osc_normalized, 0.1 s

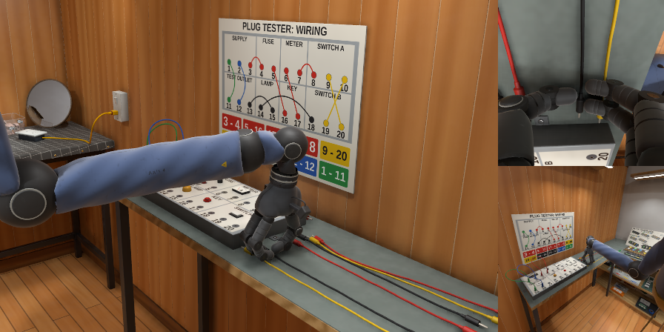R 816 -247 4, -8 13 -99, -99 -13 6, 9, tips 0 -17 159, 15 15 159, -15 15 160. Base. Camera 244 -1148 546, 47 83 -30, 87 -49 1

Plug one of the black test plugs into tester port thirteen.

[0.001, 0.003, -0.001, 0.000, 0.000, 0.000, 0.87, 0.000, 0.000, 0.000, 0.000, 0.000, 0.000, 0.000, 0.000, 0.000, 0.000, 0.000, 0.000]
